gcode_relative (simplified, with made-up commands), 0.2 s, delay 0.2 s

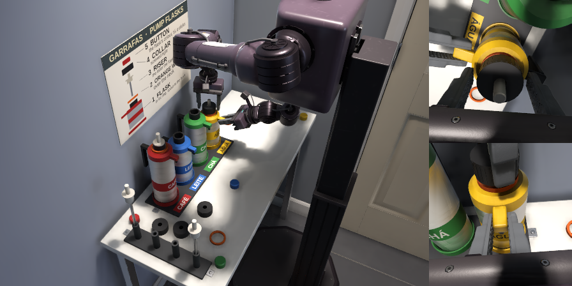R 374 -115 150, 88 2 -48, 2 -100 0, 17. L 437 -112 201, 0 0 -100, 96 29 0, 66. Base. Camera -156 964 1111, 35 -66 -67, -89 -47 0

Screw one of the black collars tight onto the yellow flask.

T1 G91 G1 X0.0 Y0.0 Z0.0 A0.0 B0.0 C0.0 S0.4
T2 G91 G1 X-0.4 Y-1.1 Z-1.0 A0.1 B0.1 C22.1 S65.6
